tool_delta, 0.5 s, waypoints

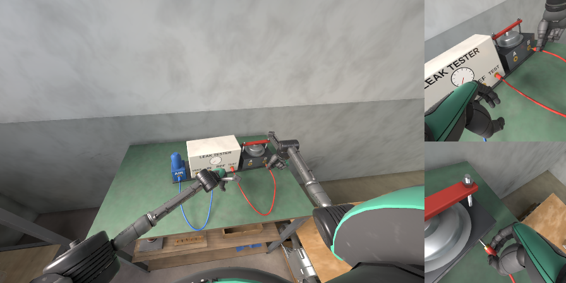R 320 626 507, -44 90 -3, 79 40 47, 10, tips 15 35 124, 23 62 125, 7 58 125, -10 43 56, -22 41 50. L 58 603 377, 26 97 -3, -12 0 -99, 27, tips 15 -26 124, 23 -68 126, 6 -68 125, -10 -40 66, -22 -39 59. Base. Camera 1501, 0 65 76, 100 0 0

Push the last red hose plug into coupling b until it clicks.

R503500500500500500490t504532484i498483493m498484491r500500500l500500500 L500500500500500500501t500500500i500500500r500500500l500500500 B500499500
